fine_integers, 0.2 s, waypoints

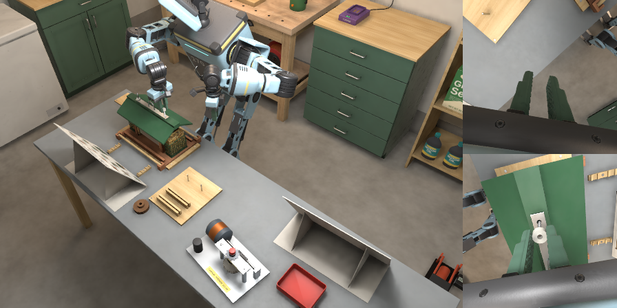R 482 104 268, 0 0 -100, 100 2 0, 19. L 403 368 316, 0 0 -100, -84 -54 0, 20. Base. Camera 1304 1346 1440, -50 -49 -72, -68 73 -3
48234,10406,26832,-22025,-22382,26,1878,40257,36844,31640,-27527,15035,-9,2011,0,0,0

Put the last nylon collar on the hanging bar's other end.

48227,10414,25332,-22087,-22444,32,984,40255,36845,31636,-27526,15036,-7,2011,7,3,-1
